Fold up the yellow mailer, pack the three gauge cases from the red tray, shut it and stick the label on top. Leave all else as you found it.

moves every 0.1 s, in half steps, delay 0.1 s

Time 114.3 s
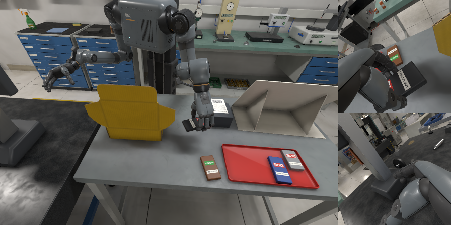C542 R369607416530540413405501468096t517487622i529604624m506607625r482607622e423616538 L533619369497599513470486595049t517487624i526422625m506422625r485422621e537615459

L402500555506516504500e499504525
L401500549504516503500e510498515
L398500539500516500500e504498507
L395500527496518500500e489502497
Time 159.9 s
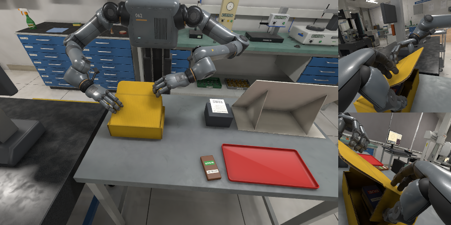C542 R443618391558581499557459429050t517513623i527580625m506580624r484580621e365582488 L495604405444579524574534558050t517487623i527421625m506420625r484420621e599573473

Rt501503501 L501474533507510501500
R500506500 L502468553513518500500
R502510504509500509500m500499501 L499508550512520498500
R501516506517500516500 L493560535511518495500
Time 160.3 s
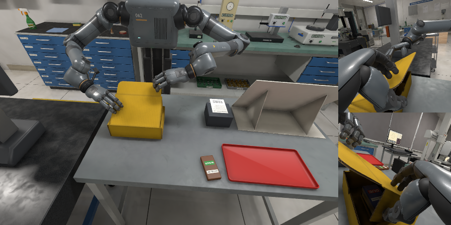C542 R443618391558581500557459428050t517513624i527580625m506580624r484580621e365582488 L495599412446578532578532554050t517487623i527421625m506420625r484420621e600571474

R501518506522500520500m500498501 L490586525510518493500
R503520505522500520500t501502499i500501500 L491586522508518494500
R503518505522500520500i500502500 L491584522507518492500
R502518508521502519500m500501500 L492578520507518492500
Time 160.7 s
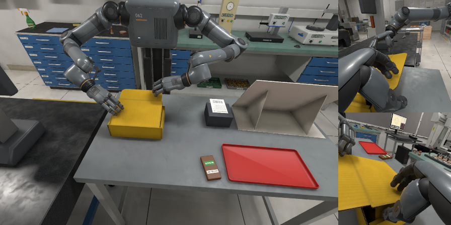C542 R443621393547587511561477424048t516514624i526578624m506579625r484581621e363577483 L494614419454577544586525545050t517487623i527421625m506420625r484420621e596577472

R499512507514502511500t501500499r500497500 L496564505504516491500e475520473
Rt500498500 L497554495503516492500e475514468
Rt499498500r501494500 L500548487504512494500
Rr501493500 L500534482503508496500
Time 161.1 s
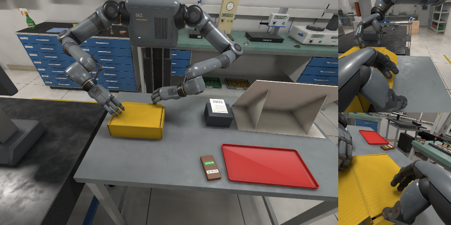C542 R443622394540590518561488422048t518515623i527580624m506580625r484585621e364575480 L493628421464578552592519534050t517487623i527421625m506420625r484420621e591582467

R500512500r501492500 L503524485
Rt500499500r501491500 Lr500497501
Rr501491500 L503522487r500496501
Rr501491500
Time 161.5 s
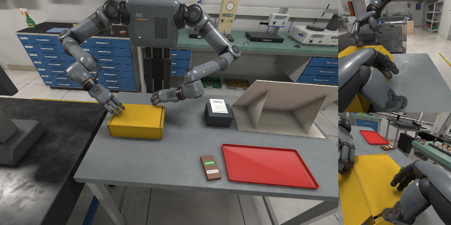C542 R443622395540590518561488422049t517514623i527580624m506580625r484583621e364575480 L493630421466579552593521529050t517487623i527421625m506420625r485422621e589584465

Rt500499500i500501500m500501499 Lr500495501
R496512497t500493500i501507500m500506499r500498501 L500520491510498493500
Rt500488500i501512500m500512500r500505501 L500518496
R498502492t500484500i501515500m500516500r499510500 L500512504511500490500r500494501
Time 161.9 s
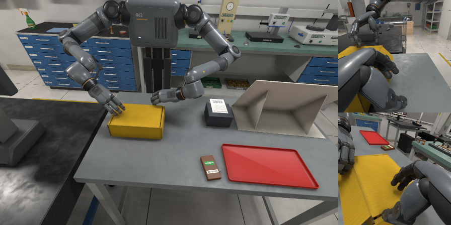C542 R443622394540590518562488422057t517510623i527583625m506583624r484582621e364575480 L493630421466579551593522529050t517487623i527421625m506420625r485422621e589584466

R500486487t500483500i502517500m500518500r498517502 L498508517510504488500
R502456474t500484498i501515499m500516500r498522500 L493498526510506488500
R503424467r499514499 L493488535508508489500
R507420470504500503500r499509498 L493480539504510491500r500499500
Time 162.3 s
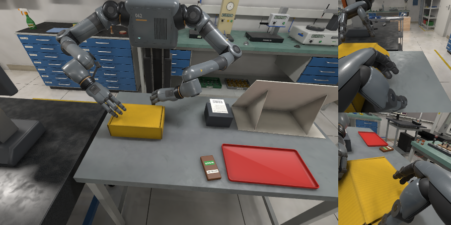C542 R443616391540589520561490422096t517489623i529604624m506604625r482602622e364574478 L492630425473579555595515526050t517487623i527421625m506420625r484417622e590583466

R511434469508504507500r500503499 L491476539501510493500
R518466470514508513500 L485472528500510491500r500501500
R524496472521510519500 L481468516496512488500r500502500
R523510475523512522500 L476464510494512488500r500503500
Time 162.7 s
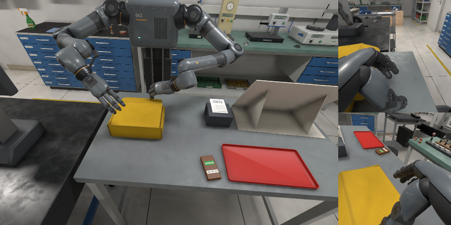C542 R446605385534590526559501419096t517487622i529606624m506607625r482607621e366569468 L490624433482580557598508519050t517487623i527421625m506420625r484417622e591580464

R523512475524514524500 L473462509492512488500
R524512476524514524500 L472460507491512491500
R524512476524514524500 L473458505492508493500
R524514476524514524500 L473458500493504495500
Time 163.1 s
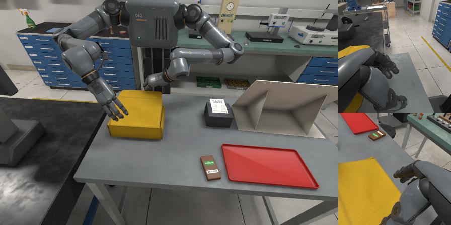C542 R450608379522589540548526416096t517487622i529606624m506607625r482607621e375566455 L485616434494585553600501509050t517487623i527421625m506420625r484419622e588578457

R526514476523514522500 L472458499495504498500
R525514474523514522500 L476462497496502500500
R523514475524514524500 L480468497496500500500
R524514476522514525500 L486476498
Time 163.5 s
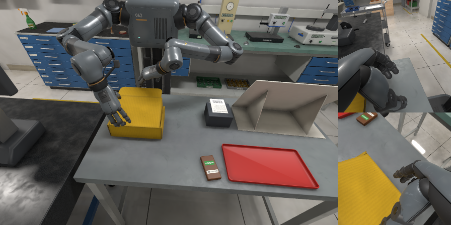C542 R454610375514584552534546418096t517487622i529606624m506607625r482607621e387563443 L480608433496587550600500507050t517487623i527421625m506420625r484419622e584576451

R524514476522512525500 L490486498498500501500
R524516481520512521500 L496492500
R523520488517510516500
R519526502511506512500
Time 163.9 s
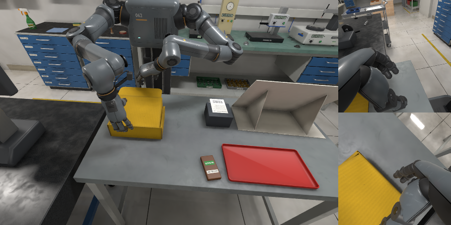C542 R459613370506575566517564425096t517487622i529606624m506607625r482607621e404559434 L478605433496588548600500507050t517487623i527421625m506420625r484419622e583575449

R515532512505504506500
R514534518
R512532519500500500500
R507520514
